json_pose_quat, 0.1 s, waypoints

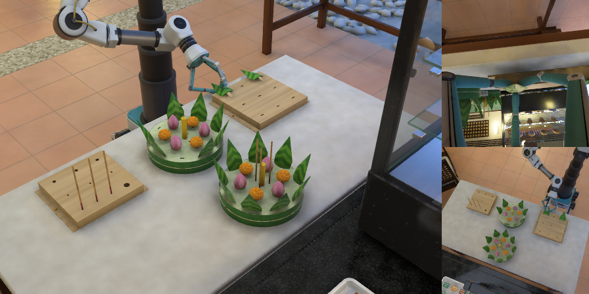R 562 -110 17, 83 3 -56, 31 81 49, 21, tips 0 -15 168, 14 7 168, -17 10 168. Base. Camera 1763 -1174 1056, -59 52 -62, 66 75 -1
{"arm": {"position": [0.562, -0.110, 0.017], "rotation": [0.444, 0.263, 0.843, 0.155], "gripper": 0.021, "thumb": [0.000, -0.015, 0.168], "index": [0.014, 0.007, 0.168], "middle": [-0.017, 0.010, 0.168]}, "base": [0.000, 0.000, 0.000]}

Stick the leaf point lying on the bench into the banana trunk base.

{"arm": {"position": [0.563, -0.110, 0.015], "rotation": [0.442, 0.262, 0.843, 0.155], "gripper": 0.008, "thumb": [0.000, -0.016, 0.166], "index": [0.013, 0.008, 0.165], "middle": [-0.014, 0.007, 0.165]}, "base": [-0.001, 0.000, 0.000]}
